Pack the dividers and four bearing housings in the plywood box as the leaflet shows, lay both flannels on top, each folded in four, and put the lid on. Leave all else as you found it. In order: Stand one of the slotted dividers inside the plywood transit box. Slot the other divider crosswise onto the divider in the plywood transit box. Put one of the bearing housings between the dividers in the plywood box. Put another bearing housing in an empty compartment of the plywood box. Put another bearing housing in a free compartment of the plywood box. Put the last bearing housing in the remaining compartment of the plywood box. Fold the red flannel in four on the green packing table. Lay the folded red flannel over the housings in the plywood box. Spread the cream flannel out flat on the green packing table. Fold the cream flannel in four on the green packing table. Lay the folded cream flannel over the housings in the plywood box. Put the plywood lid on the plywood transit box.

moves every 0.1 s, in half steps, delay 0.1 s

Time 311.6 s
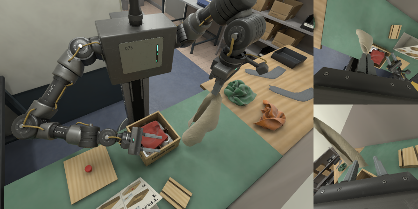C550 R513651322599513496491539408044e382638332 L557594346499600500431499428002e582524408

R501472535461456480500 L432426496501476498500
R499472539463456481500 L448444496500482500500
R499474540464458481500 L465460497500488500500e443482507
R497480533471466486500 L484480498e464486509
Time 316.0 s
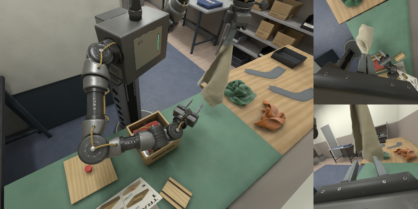C550 R559643375562500578578500438044e452633307 L580579401500600500493500400002e561515466

hold
hold
hold
hold
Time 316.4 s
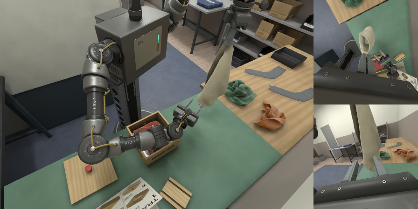C550 R559643375562500578578500438044e452633307 L580579401500600500493500400002e561515466

hold
hold
hold
hold
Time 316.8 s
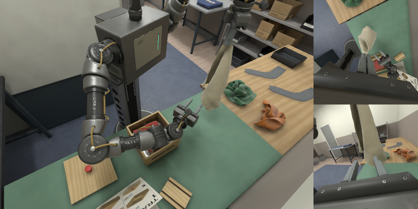C550 R559643375562500578578500438044e452633307 L580579401500600500493500400002e561515466

hold
hold
hold
hold
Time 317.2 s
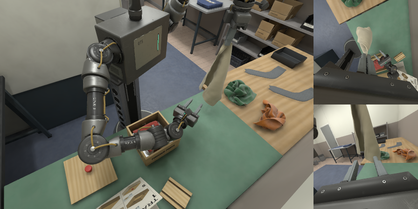C550 R559643375562500578578500438044e452633307 L580579401500600500493500400002e561515466

hold
hold
hold
hold
